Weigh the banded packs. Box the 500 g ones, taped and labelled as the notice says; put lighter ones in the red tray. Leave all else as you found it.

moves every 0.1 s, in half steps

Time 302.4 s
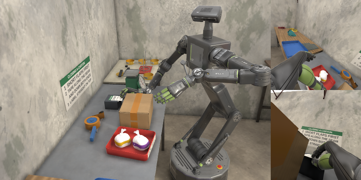C528 R460727654422545456446416510004t515541625i524556626m506564625r490540566l478539560e556690721 L526658527431561540555508583096t515513623i522394624m504394625r487393622l472395602e645626505

Rt500504498i499493499m500496499r500500499l501500499
Rt500506497i499493498r500500497l501500497
R501498502m500496499
Rt501507497i498494497r500500497l501500497
Rt501509497i498493498m500496498r500500497l501500497
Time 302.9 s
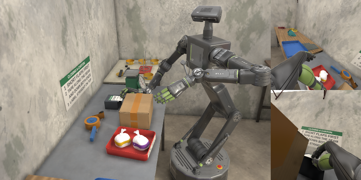C528 R460727654422544456447416510001t515542623i524554625m506562625r490540562l479539556e556690721 L527658527431561540555508583096t515513623i522394624m504394625r487393622l472395602e645626505

Rt501510497m500495498
Rt501510496i498492497r500500497l500500498
R504492502t502511496r500500497l500500498
R508474501t502510496i498492497m499495498
R516460501i498491496r500501498l500501498
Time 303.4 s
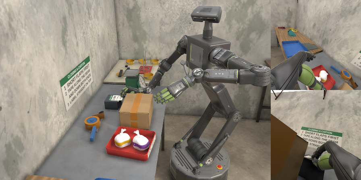C528 R461724654422545456446416510000t515545622i523553625m506559624r491540558l479539553e556690723 L526658527431561540555508583096t515513623i522394624m504394625r487393622l472395602e645626505

R518454501i498491497
R516452501t501504499i499494498m500499500
R513450500r499501499l500501499
R512448499i499495498
R510442500r499501499l500501499e498478527
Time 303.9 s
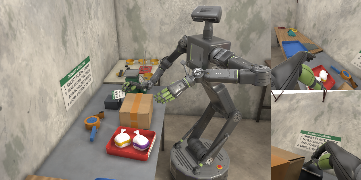C528 R465711654422545456446416510000t515544623i524551625m506559624r490541557l478541551e559686730 L526658527431561540555508583096t515513623i522394624m504394625r487393622l472395602e645626505

R508432501
R504422502
R501420502t502505498r500502499
R498418501500500503500
R498430501
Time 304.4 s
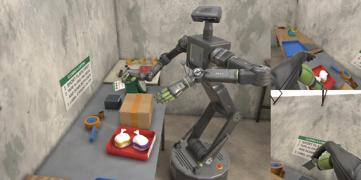C528 R465691654422544456447416510000t515544623i524551625m506559624r490543556l478541551e557680736 L527658527431561540555508583096t515513623i522394624m504394625r487393622l472395602e645626505

R498446501e487476513
R501466502
R501484502
hold
hold
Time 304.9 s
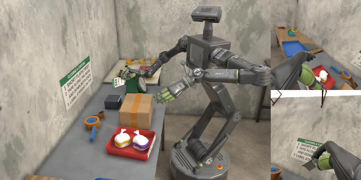C528 R465685654422544456447416510000t515544623i523551625m506559624r490543556l478541551e555676738 L526658527431561540555508583096t515513623i522394624m504394625r487393622l472395602e645626505

hold
Rm499497500
hold
hold
hold
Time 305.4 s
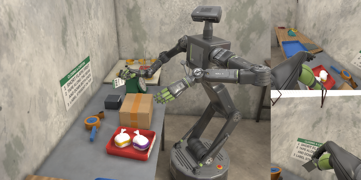C528 R465685654422544456447416510000t515544623i523551625m505558625r490543556l478541551e555676738 L526658527431561540555508583096t515513623i522394624m504394625r487393622l472395602e645626505

hold
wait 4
R518500481493500501500
R535502457487502503500
R550504438481504505500
R557506427478504504500e513560442
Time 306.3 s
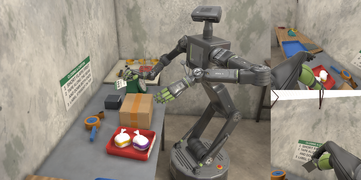C528 R471686646421539453448416518000t515544623i523551625m505558625r490543556l478541551e557683732 L526658527431561540555508583096t515513623i522394624m504394625r487393622l472395602e645626505

R562506424476504506500e517560434
R562504424476504506500e520558428
R561504425475504504500e523554422
R561506425475504504500e525548418
R561506425476504506500e526542416
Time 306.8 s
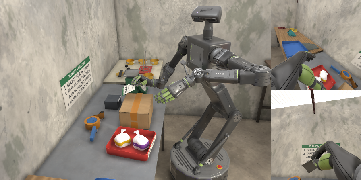C528 R488687625417525450453421538000t515544623i523551625m505558625r490543556l478541551e563698713 L527658527431561540555508583096t515513623i522394624m504394625r487393622l472395602e645626505

R559508426476504506500e528536415
R555516434480504503500e528528422
R548524445482502499500
R536532465488500497500
R524538482492500496500
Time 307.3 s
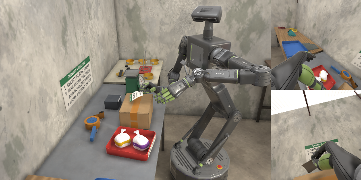C528 R501693608415515449455428553000t515544623i523551625m505557625r490543556l478541551e570705694 L527658527431561540555508583096t515513623i522394624m504394625r487393622l472395602e645626505

R514536495495502494500
R509534498498500494500
R506530501499500493500
R507530502499500493500
R507528502
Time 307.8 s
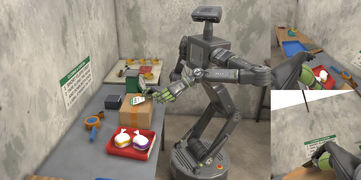C528 R503702607416518449451432555000t515544623i523551625m505557625r490543556l478541551e573707692 L527658527431561540555508583096t515513623i522394624m504394625r487393622l472395602e645626505

R507526502499500496500
R504514502
hold
hold
R500498497500504500500
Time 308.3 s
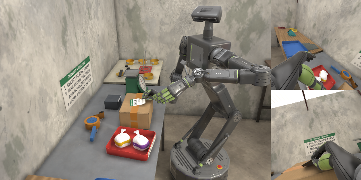C528 R504706607416520449450433555000t515544623i523551625m505557625r490543556l478541551e574707691 L527658527431561540555508583096t515513623i522394624m504394625r487393622l472395602e645626505

R502498493500510500500
R504498489500512500500
R503498490500512500500
R502496493498510501500
R502498496498508501500
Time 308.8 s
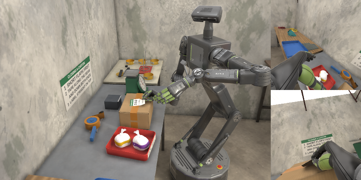C528 R504706604412520457456433560000t515544623i523551625m505557625r490543556l478541551e576707684 L527658527431561540555508583096t515513623i522394624m504394625r487393622l472395602e645626505

R503498498500508500500
R503498498500506500500
hold
hold
hold
hold
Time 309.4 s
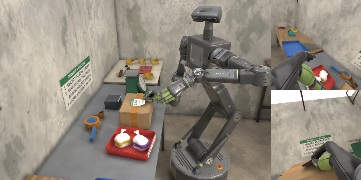C528 R504706603410520461458433562000t515544623i523551625m505557625r490543556l478541551e577707681 L527658527431561540555508583096t515513623i522394624m504394625r487393622l472395602e645626505

L503498500
L505500494
L506502485497498500500
L507504479496498498500
L507508477496498498500
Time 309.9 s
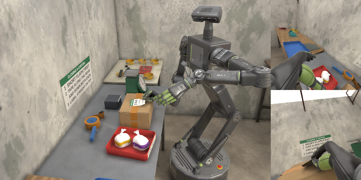C528 R504706603410520461458433562000t515544623i523551625m505557625r490543556l478541551e577707681 L528659523431562538554509584096t515513623i522394624m504394625r487393622l472395602e647628506

L509510473496498498500
L509514470495498496500
Re497500500 L508518468e514528505
L509522470498500497500e512536506
L506524472498504497500e512544506
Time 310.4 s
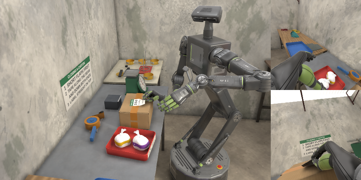C528 R505706603410520461458433562000t515544623i523551625m505557625r490543556l478541551e577707681 L530665514433565536554510584096t515513623i522394624m504394625r487393622l472395602e650634507

L503530478498506497500e505548506
L496532485496506498500e496546505
L489534496496510498500e489552506
L484536505499512498500e482554506
L475538514497516500500e475556507
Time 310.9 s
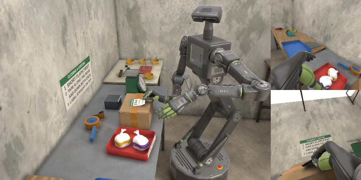C528 R504706603410520461458433562000t515544623i523551625m505557625r490543556l478541551e577707681 L527675512438567541562510578096t515513623i522394624m504394625r487393622l472395602e649648508

L468542520493520498500e465554507
L459548529491522495500e453558508
L454556541487528493500e441562513
L447562559483536488500e428564518
L441556577479542489500e413558522
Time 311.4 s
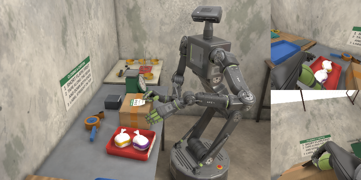C528 R504706603410520461458433562000t515544623i523551625m505557625r490543556l478541551e577707681 L515690524456576548582512556096t515513623i522394624m504394625r487393622l472395602e635664511

L437546595477548490500e406546525
L437534608475554494500
L438518616473560498500
L444506620471562502500
L450494618471562505500e401496532
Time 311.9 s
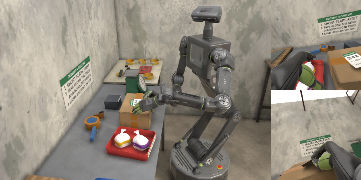C528 R504706603410520461458433562000t515544623i523551625m505557625r490543556l478541551e577707681 L499697554483588544598517502096t515513623i522394624m504394625r487393622l472395602e607672519

L457488614471560508500e405484531
L464482607469558509500e412478533
L472478598470556511500e417474534
L478476588473552511500e429472532
L483478576476548511500e438470531
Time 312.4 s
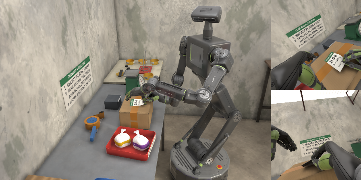C528 R504706603410520461458433562000t515544623i523551625m505557625r490543556l478541551e577707681 L491693580494597525583519448096t515513623i522394624m504394625r487393622l472395602e584666528

L486478564477542510500e447470529
L491480553482534509500e457474526
L494482545486528508500e466478521
L496486531488520507500e475482517
L499490521491514505500e484488512
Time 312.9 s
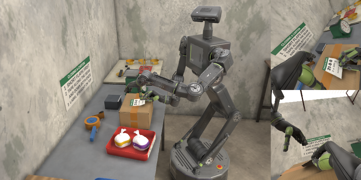C528 R504706603410520461458433562000t515544623i523551625m505557625r490543556l478541551e577707681 L488689591491599512564514425096t515513623i522394624m504394625r487393622l472395602e573660534

hold
L501498504
L501498502500500500500
hold
hold
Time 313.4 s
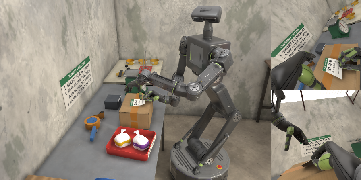C528 R504706603410520460458433562000t515544623i523551625m505557625r490543556l478541551e577707681 L488689592491599511563514423096t515513623i522394624m504394625r487393622l472395602e572659535

hold
hold
L502498503
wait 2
L503510508494502495500t500496501i499505501m500504500r500504500l500503501
L506524511487506490500t500488501i499510501m500512500r500512500l501509505
L507536515482508486500t500491501m500512500
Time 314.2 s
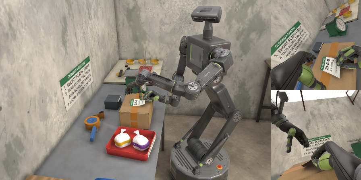C528 R504706603410520461458433562000t515544623i523551625m505557625r490543556l478541551e577707681 L489693593497600505561506421088t515505624i521402625m504401625r487401622l472401605e571658537

L508544514478510484500t500494500i500506500m500505500r500509500
L509546515476510483500t500495500i500505500m500504500l500504502
L509544515478508484500t500489501i500506501
L505540514484506489500t500497500i500502500
L503534510489504493500
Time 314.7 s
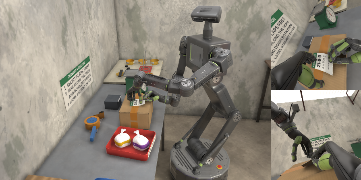C528 R504706603410520461458433562000t515544623i523551625m505557625r490543556l478541551e577707681 L491705595509599487554484418073t515496625i521409625m504407625r488407622l473406607e564657545

L503528508
L502518506496500498500
L502510503
hold
hold
Lm501500500
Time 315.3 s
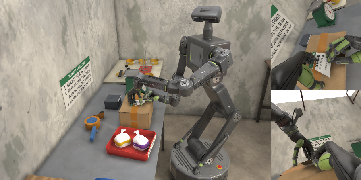C528 R504706603410520461458433562000t515544623i524552625m505557624r490543556l478541551e577707681 L491709596511598484554481418075t515498624i521409625m504408625r488407622l472406607e564658548

hold
L503502500i501500500
L503504500
L503506500
Li501499501
hold
L503506500
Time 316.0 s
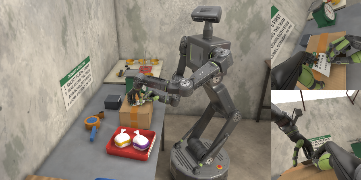C528 R504706603410520461458433562000t515544623i524552625m505557624r490543556l478541551e577707681 L491709596510598485554482418075t515498624i521409626m505408625r488407622l472406607e564659547

Li500499500m499500500
hold
Li500498499
hold
hold
Li500497500
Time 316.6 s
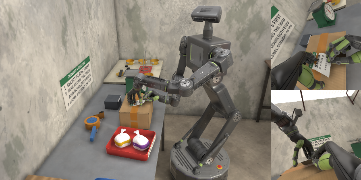C528 R504706603410520461458433562000t515544623i524552625m505557624r490543556l478541551e577707681 L491709596510598485554482418074t515498624i521409625m504408625r488407622l472406607e564659548

Rt500501500i500503501m500503500
Rt501500500m501503500 Li499497500
Rt501500500m501503500 Lm500500501
Rt500500499i499503501m501503500
Rt499500500i500503501m500503500 Li500497500m501500501
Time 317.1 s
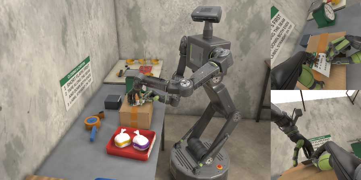C528 R504706603410520460458433562000t515543623i523555626m506561624r490543556l478541551e577707681 L491709596510598485554482418075t515498624i521409625m504408625r488407622l472406607e564659548

Rt500501500m500503499 Li500497500
Ri501503500m500503499
Ri501503500m500503499 Li500497499
Rm500504500
Ri501503500m500504500 Lm500499500
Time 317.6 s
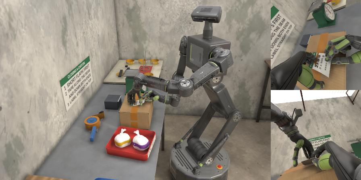C528 R504706603410520460458433562004t515544623i524560627m506566623r490543556l478541551e577707681 L491709596510598485554482418076t515498624i521406625m504409625r488407622l472406607e564659548

Ri501503500m500505501 Li500501500
Rm500505501
Ri500503500m500505501 Li500502501
Ri500503500m500504500 Li500503501m500498501
R503498500m500504500
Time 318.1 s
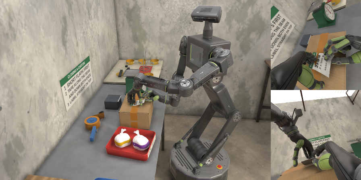C528 R504706603410520461458433562010t515544623i525564627m506573624r490543556l478541551e577707681 L491709596510598485554482418076t515498624i521406625m504409625r488407622l472406607e564659548

R512496503i501503500 Li500504500
R526496505i501503500m500501500
R535494506t501501499i501503500
R536494507501500502500i501503500
R535488516508496504500i500503500 Lm499496501
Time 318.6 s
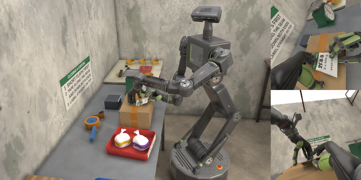C528 R511706605410520461458432561015t513542623i526568627m506575624r490543556l478541551e580708682 L491709596510598485554482418073t515498624i521410625m505410625r488407622l472406607e564659547

R531482529515490506500i500503500 Lm499496501
R526478543523486507500i500501500 Li500498500
R523476553529484511500 Lm499496500
R517476555530484512500i500500499
R515476555530484512500 Li500499500
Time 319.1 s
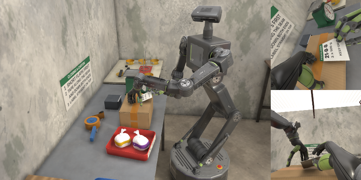C528 R517700617414523454458417537014t514543623i526570626m506575624r490543556l478541551e579706703 L491709596510598485554482418074t515498624i521409625m504409625r488407622l472406607e564659548

R512476554529482511500i500500499
R510478555529482511500
R507478555529484511500 Lm499495501
R507478555529484511500e473442589 Li500499500
R506476556529482511500
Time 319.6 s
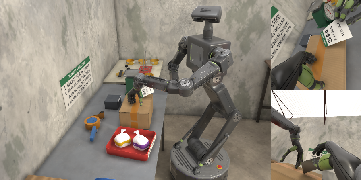C528 R519694632420529448463407506014t514543623i526570626m506575624r490543556l478541551e574694729 L491709596510598485554482418074t515498624i521409625m504409625r488407622l472406607e564659548

R507476555529482511500
R507478551527486512500
R507482545523488510500 Li500498500
R504486535518490506500 Lm498494500
R503490520511492504500
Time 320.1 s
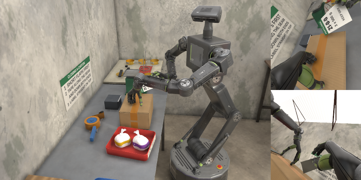C528 R521690644424534445471406482014t515543623i526570626m506575624r490543556l478541551e570675747 L491709596510598485554482418075t515498624i521408625m504409625r488407622l472406607e564659548

R502494509 Lm498493500
R501498502501500502500
Lm499494501
Lm500495501
hold
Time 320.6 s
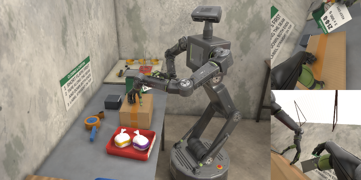C528 R521690644424534445472406480014t515543623i526570626m506575624r490543556l478541551e569673749 L491709596510598485554482418075t515498624i521408625m503408625r488407622l472406607e564659548

hold
R503498498
R502498496
hold
hold
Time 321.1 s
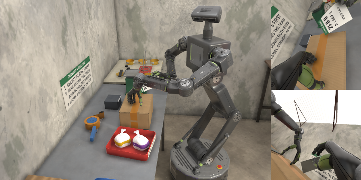C528 R521690644424534445472406480014t515543623i526570626m506575624r490543556l478541551e569674748 L491709596510598485554482418075t515498624i521408625m504408625r488407622l472406607e564659548

hold
R493500485494506499500 L504486499i500500501
R484500469487512500500 L504464499m500494501
R476498456480520500500 L499446498500500500500i500501500m501500500
R471498449476524498500 L495440494502500503500m501504499
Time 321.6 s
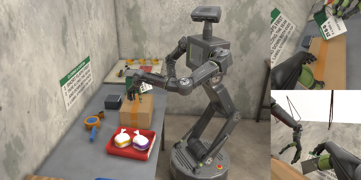C528 R517690639419529449471405491014t515543623i526570626m506575624r490543556l478541551e570684740 L491703596510598484554481418078t515498624i521408626m504403626r488407622l472406607e563656547

R469500443474526500500 L491440492505500504500m500505499
R467500442474526500500 L486444488505500504500
R466500443474526500500 L485454491505500504500
R464500444474526500500e497548388 L487464493505500504500
R466500443473526498500e493538384 L495480496
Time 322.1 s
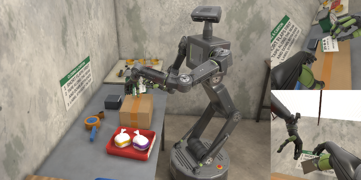C528 R506690624409520464471407522014t515543623i526570626m506575624r490543556l478541551e571702712 L487690594507599489554487417075t515498624i521408626m504408625r488407622l472406607e561651546

R466500443475526497500
R471508447476524496500
R476520453479520496500
R490534467485512491500
R501542482489506486500
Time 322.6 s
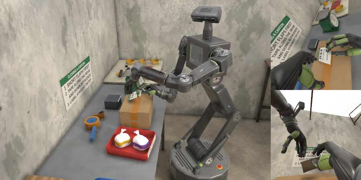C528 R499695611404518478474415545014t515543623i526570626m506575624r490543556l478541551e572706685 L487690594507599489554487417075t515498624i521408626m504408625r488407622l472406607e561650546

R508542494491504479500
R510532497493504475500
R513524497493504472500
R513524497492504471500
R509522498492504473500
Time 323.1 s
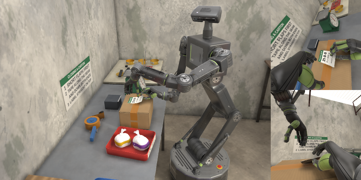C528 R502706610411540480455428554014t515543622i526570626m506575624r490543556l478541551e578708680 L487690594507599489554487417075t515498624i521408626m504408625r488407622l472406607e561650546

R509518498493504478500
R507510499495502484500 L501496502
R506506501497502490500
hold
hold
